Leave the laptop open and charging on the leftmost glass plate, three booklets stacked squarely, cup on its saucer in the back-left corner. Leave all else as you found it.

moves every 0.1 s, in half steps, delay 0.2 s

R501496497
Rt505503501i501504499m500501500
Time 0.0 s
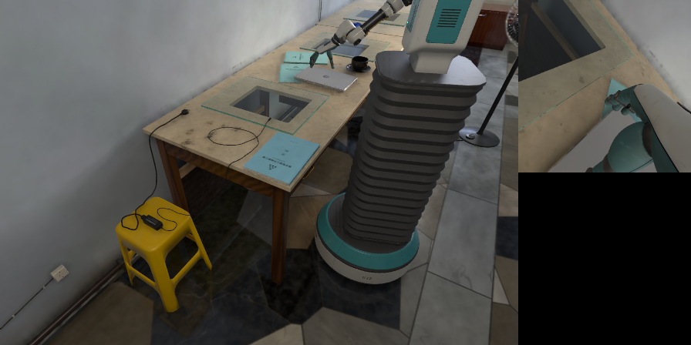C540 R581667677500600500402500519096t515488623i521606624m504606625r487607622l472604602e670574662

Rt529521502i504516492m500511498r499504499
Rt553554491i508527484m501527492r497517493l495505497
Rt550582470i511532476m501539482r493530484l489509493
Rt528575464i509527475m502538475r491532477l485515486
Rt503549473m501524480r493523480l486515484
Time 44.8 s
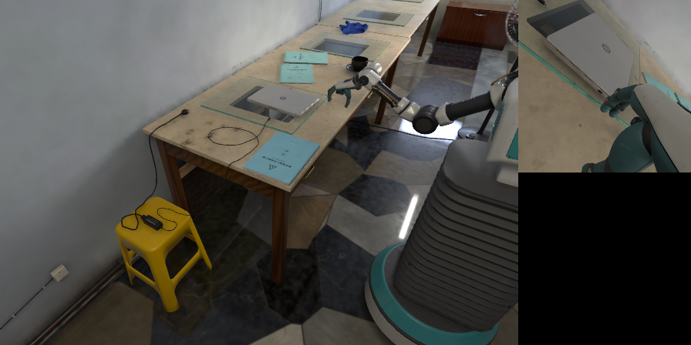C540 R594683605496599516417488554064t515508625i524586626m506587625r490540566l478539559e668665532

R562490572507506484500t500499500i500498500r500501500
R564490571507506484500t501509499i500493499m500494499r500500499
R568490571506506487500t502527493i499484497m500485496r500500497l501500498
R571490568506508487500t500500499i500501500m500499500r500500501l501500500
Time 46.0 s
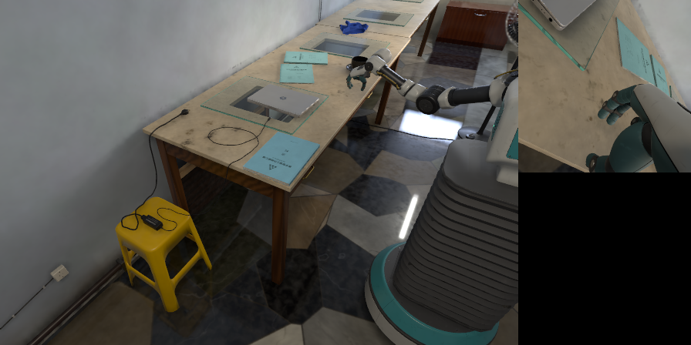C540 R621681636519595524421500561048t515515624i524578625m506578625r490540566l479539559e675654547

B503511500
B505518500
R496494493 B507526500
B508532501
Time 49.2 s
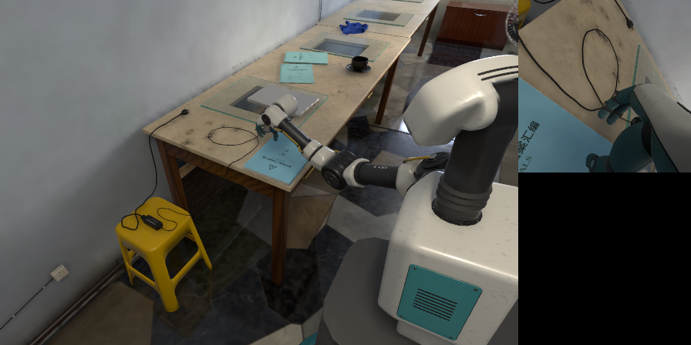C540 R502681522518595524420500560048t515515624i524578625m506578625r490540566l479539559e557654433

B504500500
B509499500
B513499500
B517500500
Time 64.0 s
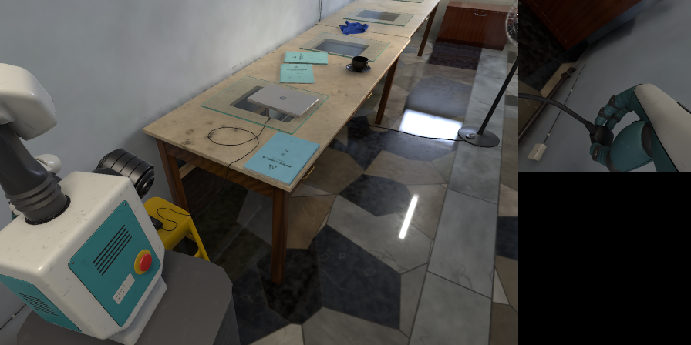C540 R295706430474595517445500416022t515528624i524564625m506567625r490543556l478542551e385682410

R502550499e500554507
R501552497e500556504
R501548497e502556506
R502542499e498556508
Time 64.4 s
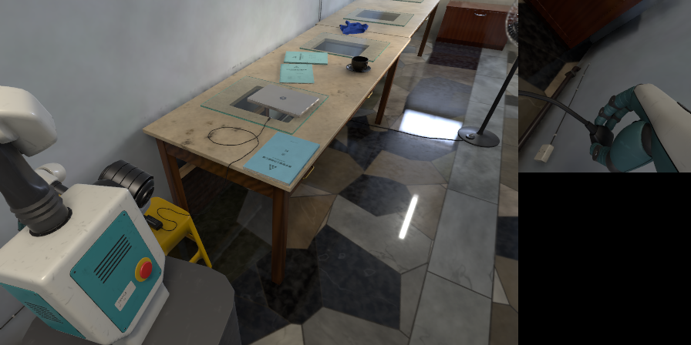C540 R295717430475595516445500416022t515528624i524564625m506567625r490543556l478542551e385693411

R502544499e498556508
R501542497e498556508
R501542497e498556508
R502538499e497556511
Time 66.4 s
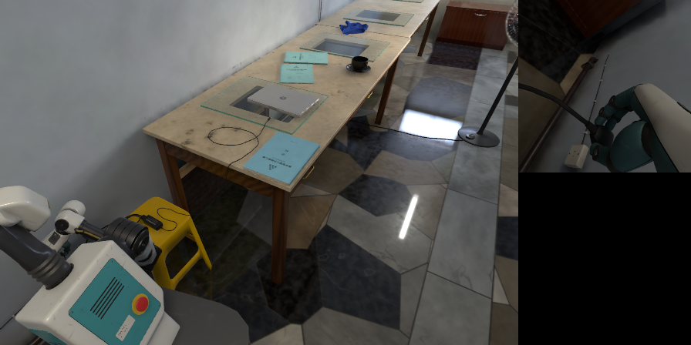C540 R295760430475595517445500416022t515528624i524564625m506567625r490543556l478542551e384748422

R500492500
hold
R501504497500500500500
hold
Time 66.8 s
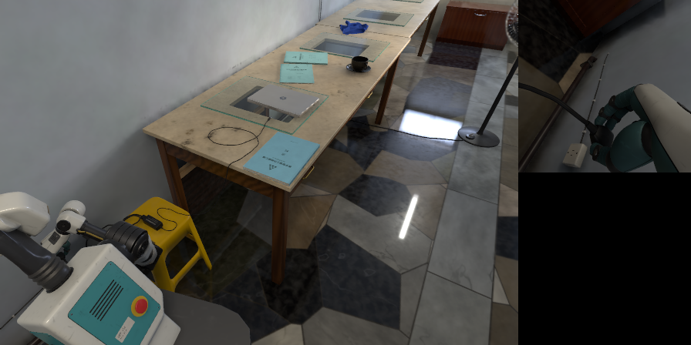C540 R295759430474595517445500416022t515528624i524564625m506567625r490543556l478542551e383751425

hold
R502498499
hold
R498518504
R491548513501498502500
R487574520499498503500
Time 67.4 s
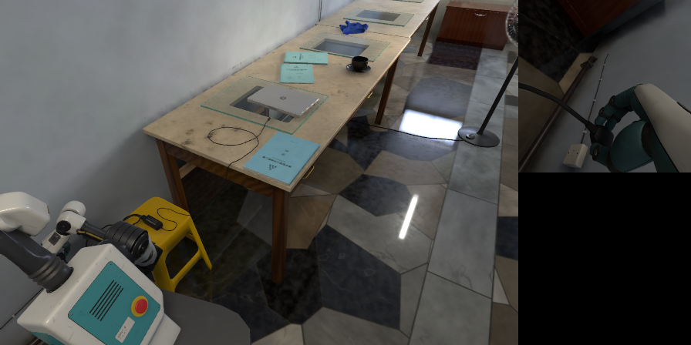C540 R294760430474595517445500416022t515528624i524564625m506567625r490543556l478542551e384752424

R486580523500498504500
R485580521
R485580521502498503500
R485578521500498504500
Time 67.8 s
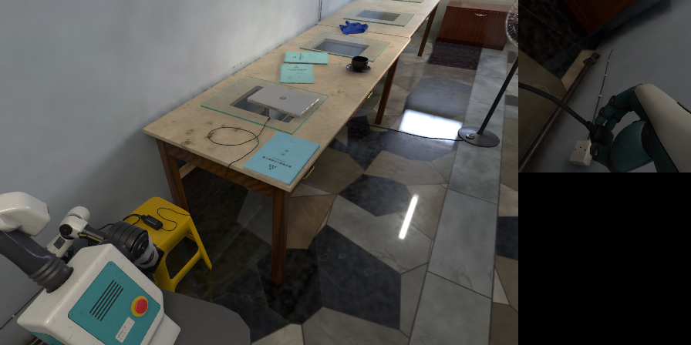C540 R292774434472594517446499416022t515528624i524564625m506567625r490543556l478542551e386753422

R484578524500498504500
R483578522500498504500t504526491m500486494
R483578522502498503500
R485576521502498503500
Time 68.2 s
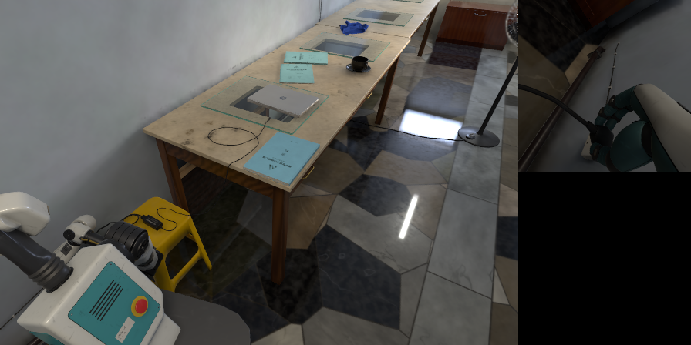C540 R288791439469594516448498415022t515528624i524564625m506567625r490543556l478542551e384754420

R485578521502498503500
R489558516
R495526508501500502500
hold
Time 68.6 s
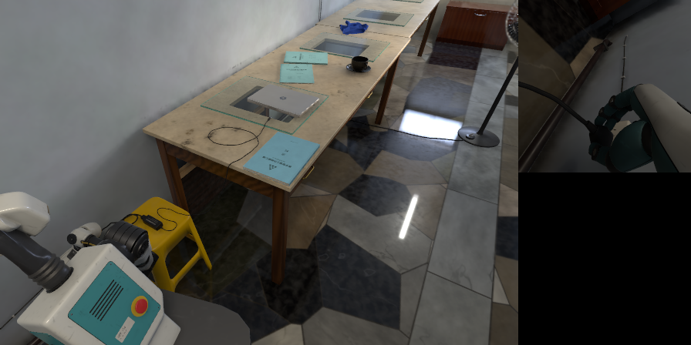C540 R285807444467593517449497414022t517528624i524564625m507567625r490543556l478542551e378753419

hold
hold
Rt501526491
hold
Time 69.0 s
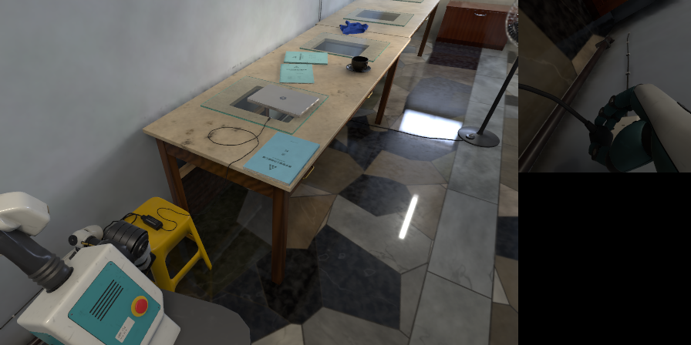C540 R284809444467593517449497414022t517528624i524564625m507567625r490543556l478542551e378753419

hold
hold
R490496488
R476498477501498497500
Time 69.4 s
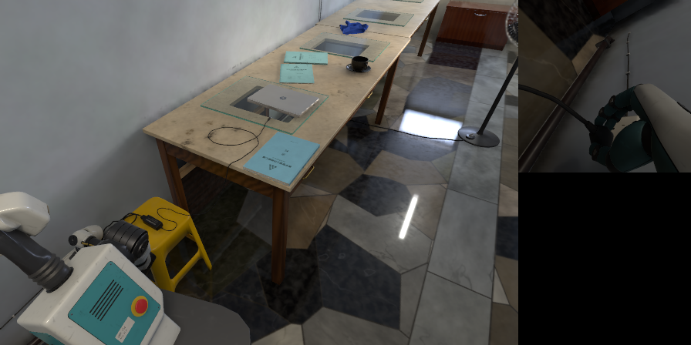C540 R284809444467593517449497414022t516528624i524564625m507567625r490543556l478542551e378753419

R470496471501496497500
R470496471501496497500
R470496471501498497500
R471496473501498497500
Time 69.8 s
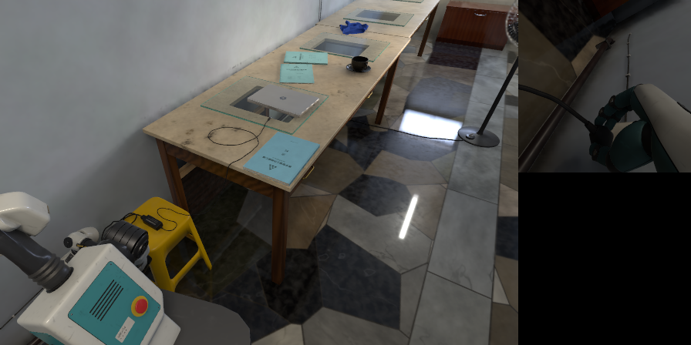C540 R280809441468593517450498413022t516528624i524564625m507567625r490543556l478542551e374753416

R482496483
hold
hold
hold
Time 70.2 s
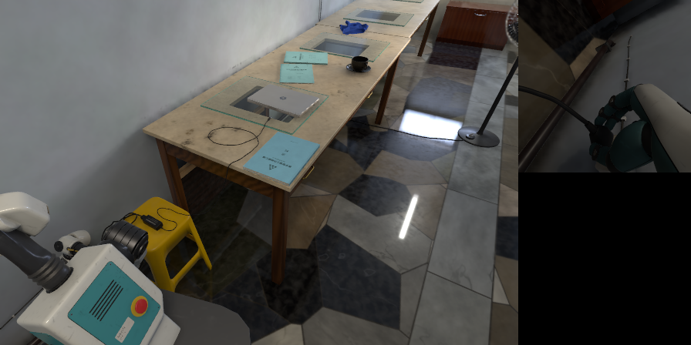C540 R275809436469594516451499413022t516528624i524564625m507567625r490543556l478542551e368752412

hold
hold
R503496501
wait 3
R497496499
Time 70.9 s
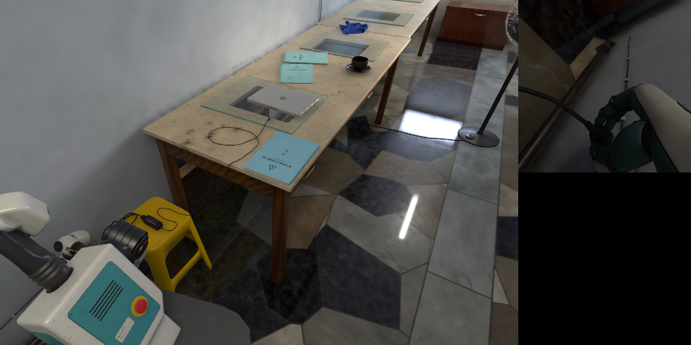C540 R275810436469594517451499413022t516528624i524564625m507567625r490543556l478542551e368752413

R494496502
R493494500
hold
R497494499
R499496503
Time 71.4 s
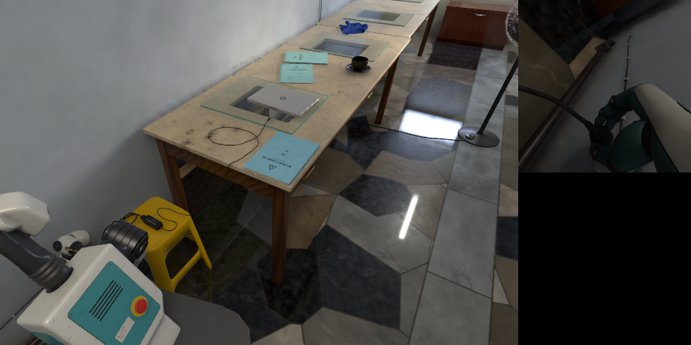C540 R274810437469594516451499413022t516528624i524564625m507567625r490543556l478542551e366752413

R500496504
R502494506
R499494503
hold
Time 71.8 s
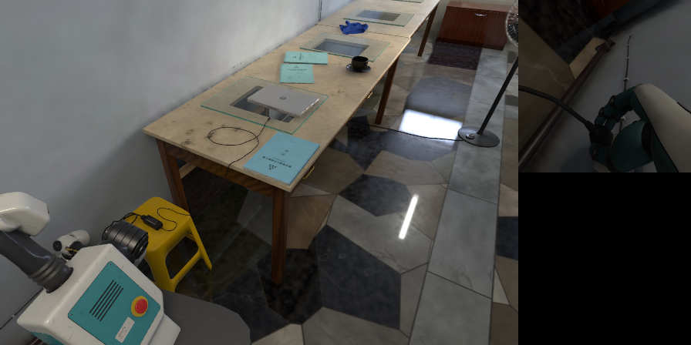C540 R274810437469594516451499413022t516528624i524564625m507567625r490543556l478542551e366751413

R497498495
hold
hold
R502496499
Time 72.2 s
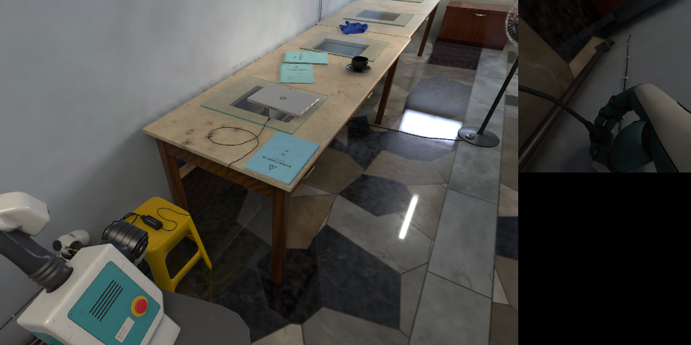C540 R274810437469594517451499413022t516528624i524564625m507567625r490543556l478542551e366751413

R503498501
R504498502
R503500501
R501500497
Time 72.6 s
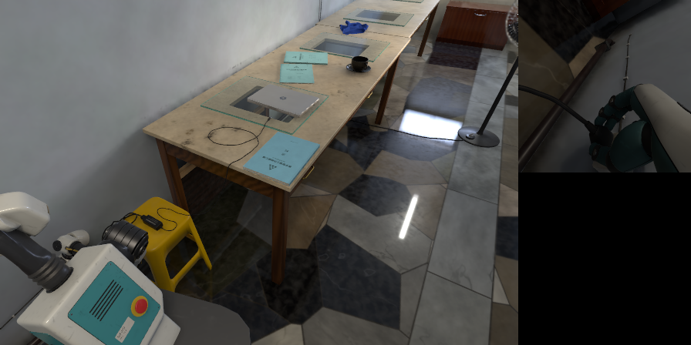C540 R274810437469594517451499413022t516528624i524564625m507567625r490543556l478542551e366751413

hold
R501498497
hold
R502496499
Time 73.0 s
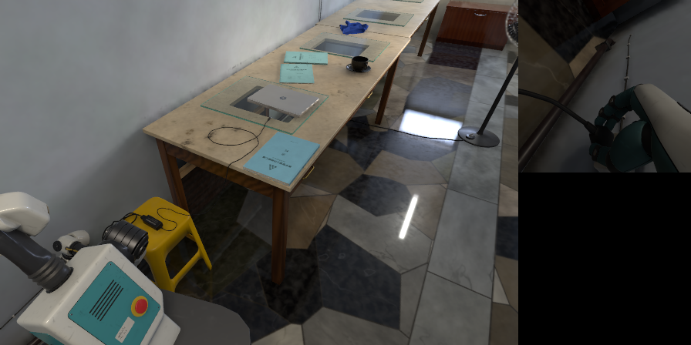C540 R274810437469593517451499413022t516528624i524564625m507567624r490543556l478542551e366751413

R502494499
hold
R502494499
R500494500
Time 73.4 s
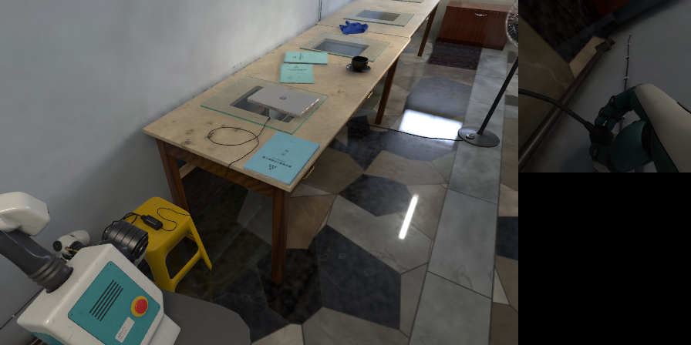C540 R274810437469594517451499413022t516528624i524563625m507567624r490543556l478542551e366751413

hold
R498494501
R497496499
hold
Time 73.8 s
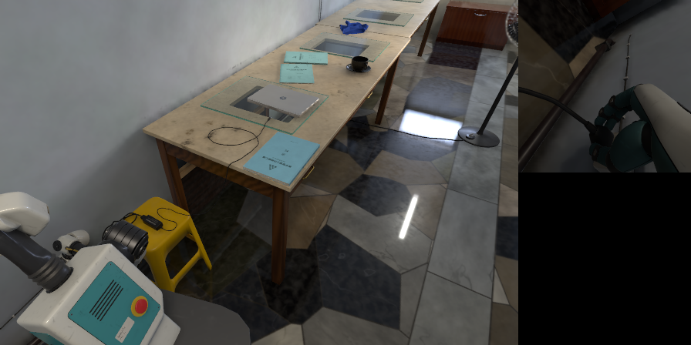C540 R274810437469594517451499413022t516528624i524563625m507567624r490543556l478542551e366751413

hold
R500494500
hold
R498494501499500498500
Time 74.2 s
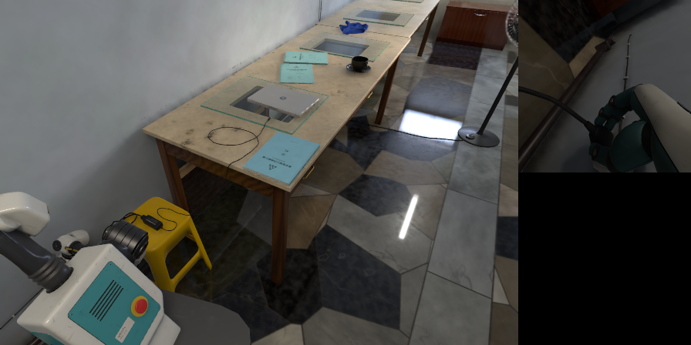C540 R274810437469594517451499413022t516528624i524564625m507566624r490543556l478542551e365751413

R497492502498500497500
R495490503497500495500
R493490504497500495500
R493490504
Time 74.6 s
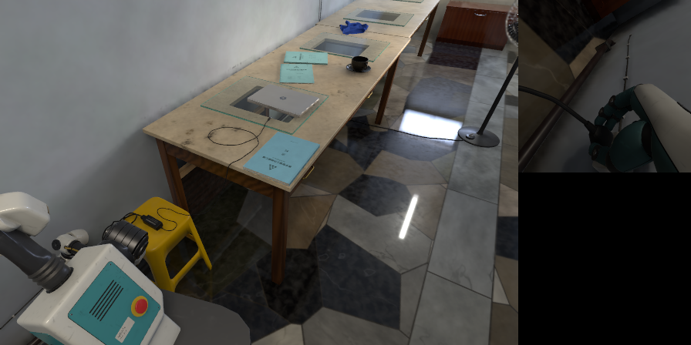C540 R273810437471594515451499413022t516528624i524564625m507567624r490543556l478542551e365750413

hold
R495492503t499527491
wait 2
R493492504t500530488i497484494m499485494
R492492505t500531488
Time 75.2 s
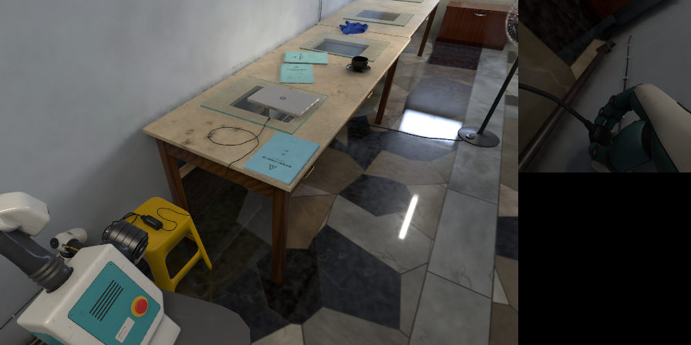C540 R273809438473595514451499413022t517528624i524564625m507567624r490543556l478542551e362749414

R490492506
R490492506501500502500
R492492505
hold
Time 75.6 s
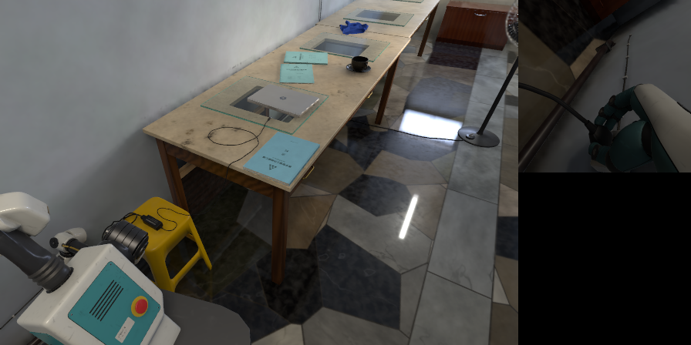C540 R272809438473595514451499413022t517528624i524564625m507567625r490543556l478542551e362749414

hold
hold
hold
R492492505
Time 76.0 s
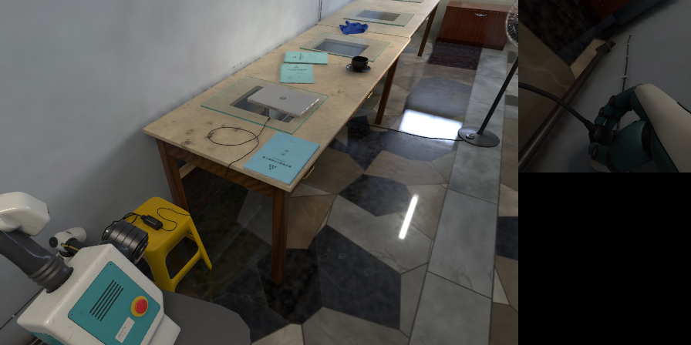C540 R272809438473595514452499412022t517528624i524564625m507567625r490543556l478542551e361748415

R486490509
R483490511t499531488
R482488513
R481486514t501532486
R479486516
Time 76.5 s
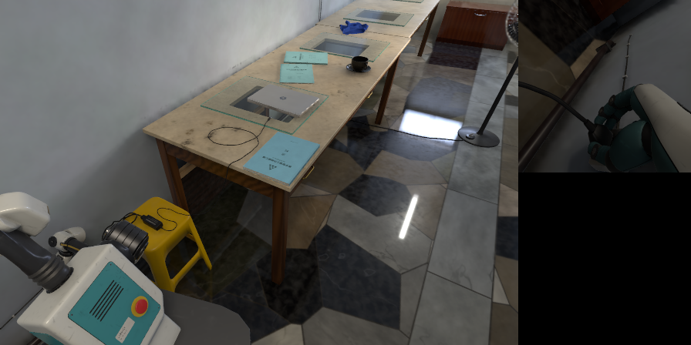C540 R271809439474596513452499412022t518529624i525565625m507567625r490543556l478542551e359747415

R477486517
R476484518
hold
R479486516
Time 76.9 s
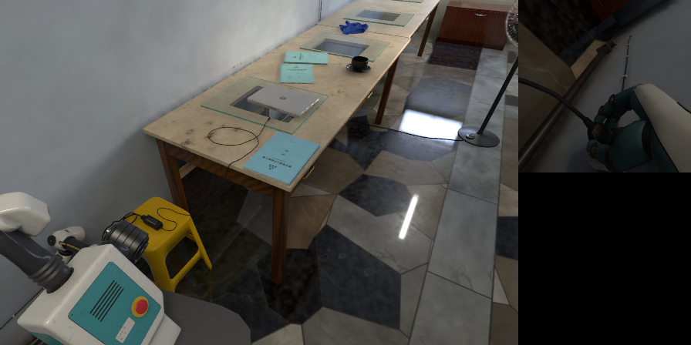C540 R271809439475596512453499412022t521530624i526566625m508567625r490543556l478542551e357745416

R486488511
R492490505
R497492502
R501494497
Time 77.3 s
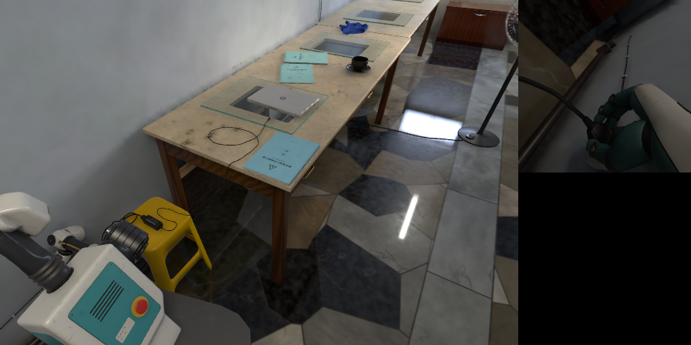C540 R271809439474596513453499412022t522530624i526567625m508568625r490543556l478542551e357745416

hold
R497494499
hold
hold
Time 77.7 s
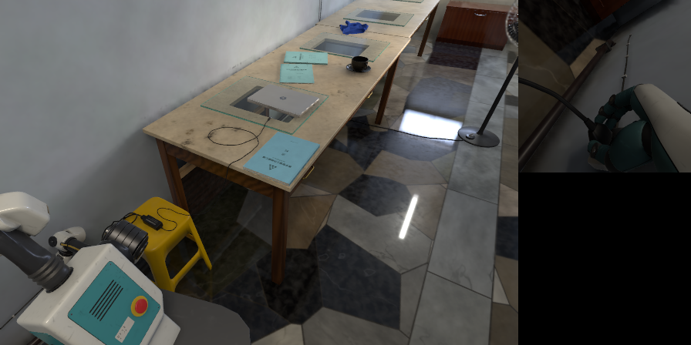C540 R271809439473595514452499412022t519530624i525566625m507568625r490543556l478542551e360747415

Rt500516495i498491498m499492497
Rt501500500i500500501m500499500
Rt500498500i500502500m500502500
Rt500496500i500504500m500504500
Rt499497500i500504499m500504500
hold
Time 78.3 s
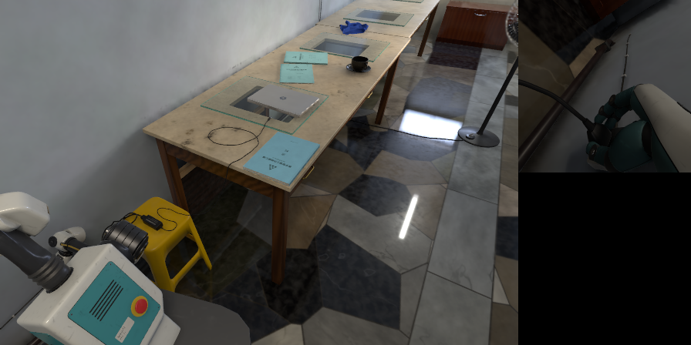C540 R271809439473595514452499412026t520527624i525568626m507569625r490543556l478542551e360747415

Rm500499500
Rt498498500m500499500r500499502l500499501
R504498495500502500500t497498500i499500500r500498506l500499503
R507498493502504499500t497498500r500499504l500499503
R508500490502506499500t497499500r501497504l501498506
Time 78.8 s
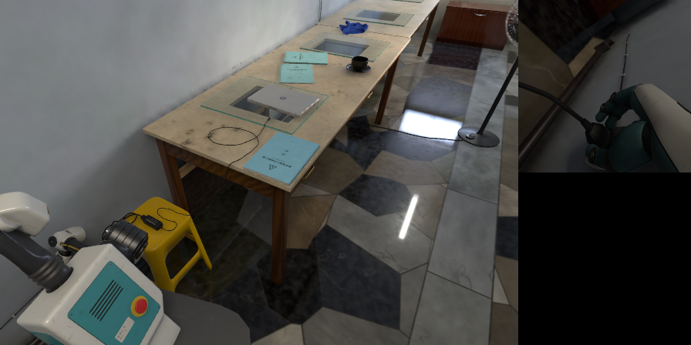C540 R271809439472595514451499413032t519524624i525571625m507571625r490542557l478541552e360747415

R508500490503508501500r501498504l501499503
R508500490l500500503
Rr500500502l500500502
Rr499500502
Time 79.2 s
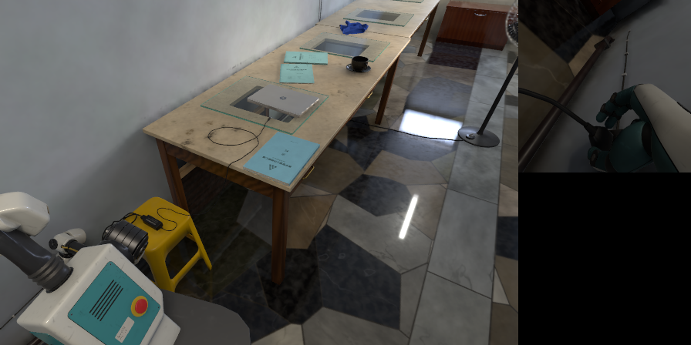C540 R272809438473595516448500414033t516523624i524571625m507571625r490539562l478539557e362749413

Rr499501502l501499502
Rt500504500i500496500m499495500
Rr500501501
Rt500504500i500495500m500495500
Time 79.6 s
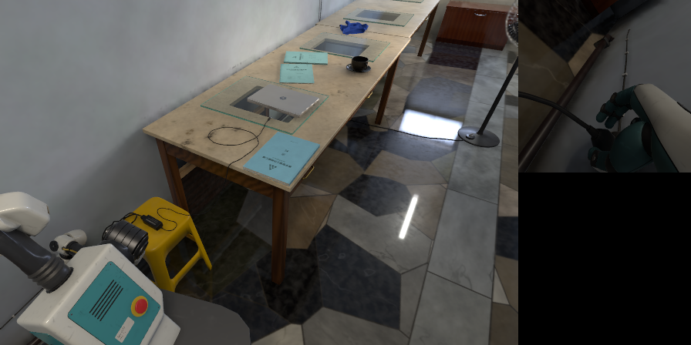C540 R272810437473595517447500415032t515523624i524571625m507570625r490540566l479539559e363750413

R502496499t500499500i500495500m500495500
Rm501500500
Ri499495500
Ri499495500m500501500
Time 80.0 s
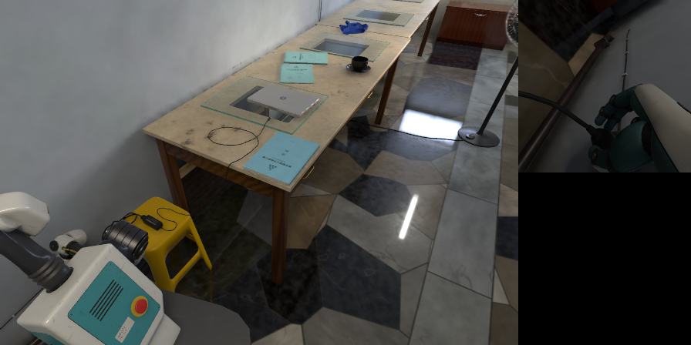C540 R273810437473595516447500415026t515524624i524565625m506566626r490540566l479539560e363750413

Ri500495500
Ri500495500
Rt500505499i500498499m500497499
Rt501512498i499496498m500494498r500500497l500501498
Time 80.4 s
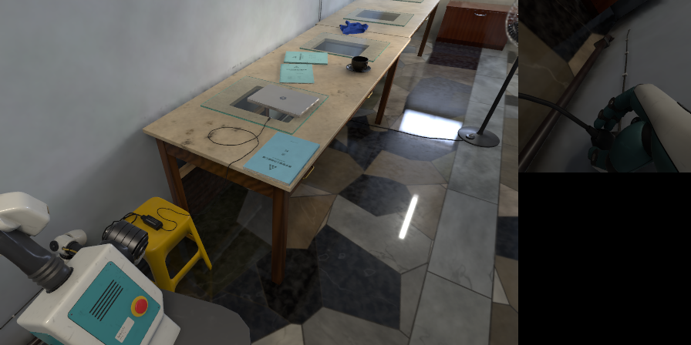C540 R273810437473595517447500415025t515523624i524560626m507567626r490540566l479539560e363750413

Rt501514497i499495498m500493498l501500497
Rt501514497i499494498m499494498r500500497l501500497
Rt501516496i498492497m499492497r500500497l501500497
Rt501518495i498491497m499491496r500500497
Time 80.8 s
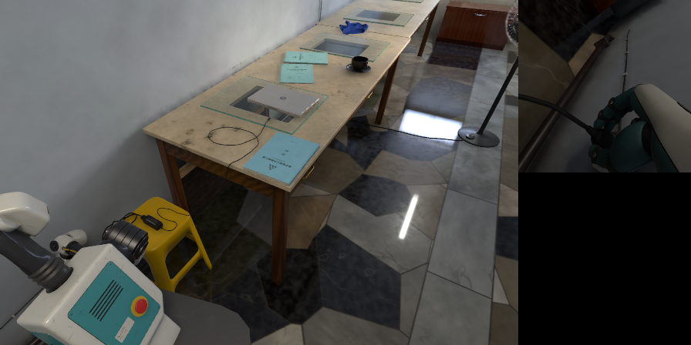C540 R273810437473595517447500415021t516526624i524559625m507565625r490540563l479539557e363750413

Rr500500497l500500498
Rt501519495i499490497m500490497r500500497l500500498
R500494500499502498500t501521494i498489496m500489496l500500498
R498494501496502493500t501522493i498488496m500488496r500501497l500501498
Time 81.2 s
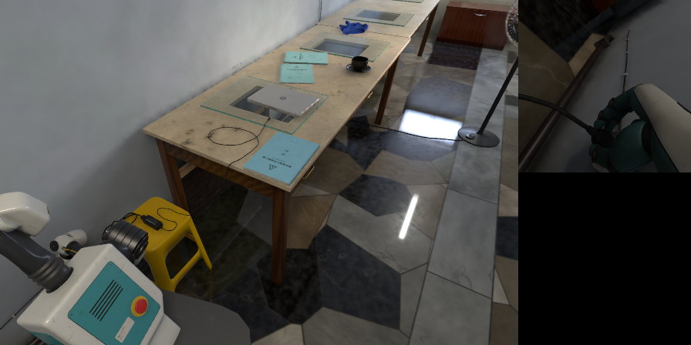C540 R273810437473595517447500415020t516527624i523559625m506565625r490540560l479539555e363750413

R495492503494500490500t501523493m499488495l500501498
R493492504t501524492i498488495m499487495
R492490505498500497500t501528490i497486494m499486494r500501499l500501499
R490490506t501531488i497485493m499485493
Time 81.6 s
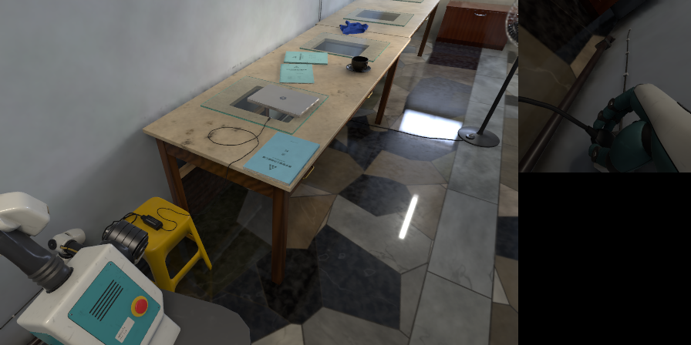C540 R272810437479597513447500415020t516527624i524559625m506564625r490541557l479540552e360748414

R488490510t501532487i497484493m499484492r499502499l500501499
R484490512m499484493
R482488513t499531488
R481488514t500531487
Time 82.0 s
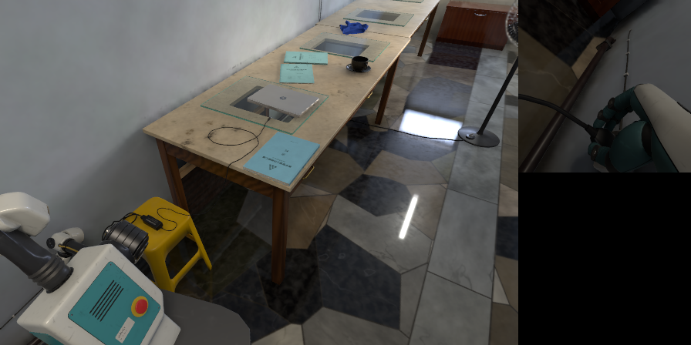C540 R272810438480597512447500415019t518528624i524559625m506565625r490542556l478541551e359747414

R480486517
R478484518
R477484519
hold
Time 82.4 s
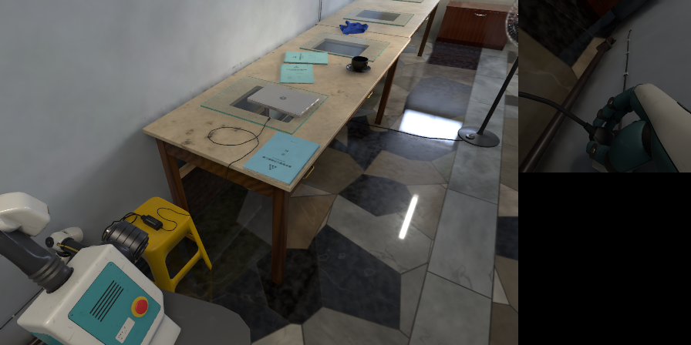C540 R271809438481597512448500415019t521529624i525560625m507565625r490542556l478542551e357745415

hold
R488490510
R494492506
R498494501
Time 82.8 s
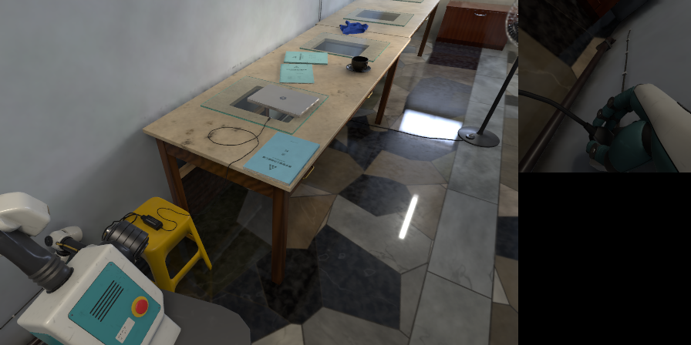C540 R271809439481597512448500415019t521529624i526560625m507565625r490542556l478542551e356745415

R503496498
hold
hold
hold
